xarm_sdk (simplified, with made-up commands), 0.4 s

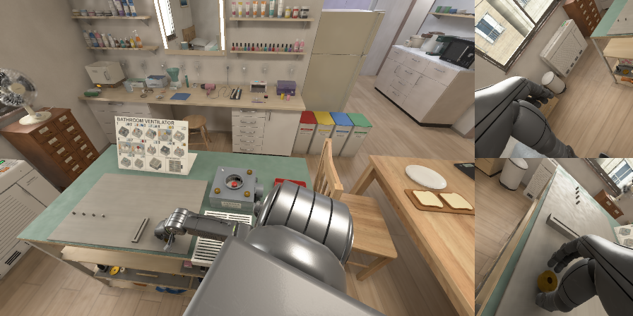R 493 -228 26, 0 0 -100, 99 13 0, 38, tips 12 14 105, 20 64 105, 5 65 105, -8 34 55, -18 33 50. L 384 416 420, 0 0 -100, -100 0 0, 81, tips 13 10 103, 18 -89 104, 3 -90 105, -11 -90 102, -24 -88 86. Base. Head -62 42. Camera 91 -73 757, 34 -66 -67, -89 -46 0
right.set_servo_cartesian([492.7, -228.3, 25.6, -179.9, 0.1, 97.5])
right.set_gripper_position(398)
right.move_thumb(12.0, 14.1, 104.9)
right.move_index(19.7, 64.3, 105.2)
right.move_middle(5.2, 64.5, 105.2)
right.move_ring(-8.1, 34.0, 55.2)
right.move_little(-18.3, 33.1, 49.5)
left.set_servo_cartesian([383.8, 415.6, 420.3, 179.9, -0.1, -90.1])
left.set_gripper_position(850)
left.move_thumb(12.6, 10.4, 103.3)
left.move_index(17.7, -89.0, 104.2)
left.move_middle(3.3, -89.5, 105.2)
left.move_ring(-10.6, -90.1, 102.1)
left.move_little(-23.7, -87.9, 85.7)
base.move(0.0, 0.0, 0.0)
head.move(-62.4, 42.0)

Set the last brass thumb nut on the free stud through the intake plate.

right.set_servo_cartesian([492.8, -228.1, 21.8, -180.0, 0.1, 97.5])
right.set_gripper_position(356)
right.move_thumb(13.0, 18.1, 104.9)
right.move_index(19.7, 62.3, 105.2)
right.move_middle(5.2, 61.5, 105.2)
right.move_ring(-8.2, 34.1, 54.3)
right.move_little(-18.1, 33.1, 48.9)
left.set_servo_cartesian([383.9, 415.5, 420.3, 180.0, -0.1, -90.1])
base.move(-0.2, 0.0, 0.0)
head.move(-62.3, 41.9)
